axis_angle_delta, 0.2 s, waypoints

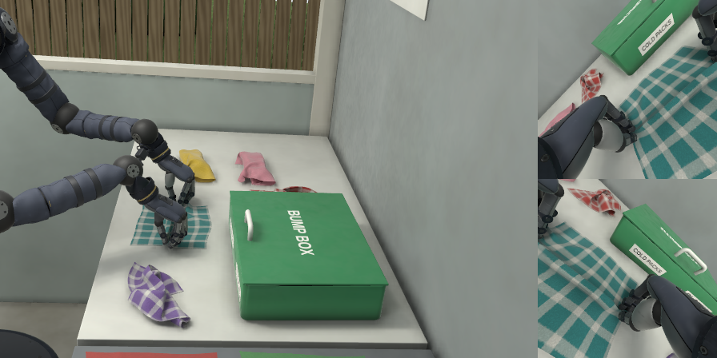R 589 -67 16, 0 0 -100, 99 15 0, 1, tips 15 36 125, 22 51 126, 4 52 126, -13 47 121, -27 49 109. L 585 150 17, 0 0 -100, -100 10 0, 1, tips 16 -35 126, 21 -49 125, 3 -51 126, -13 -47 122, -28 -49 109. Base. Camera 773 -1542 832, 3 92 -39, 100 0 8

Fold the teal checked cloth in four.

right position: 0.2 -0.2 0.4; rotation: -0.88 0.27 -0.38 0.2; gripper: 0.0; thumb: 0.3 2.6 -1.0; index: -0.2 -1.3 -0.6; middle: 0.0 -0.7 -0.4; ring: 0.0 0.0 0.0; little: 0.0 0.0 0.0
left position: 0.2 0.2 0.3; rotation: 0.69 0.72 0.11 0.3; gripper: 0.0; thumb: 0.2 -2.8 -1.0; index: -0.1 1.1 -0.5; middle: 0.1 0.6 -0.3; ring: 0.0 -0.1 0.0; little: 0.0 0.0 0.0
base: 0.0 0.0 0.0
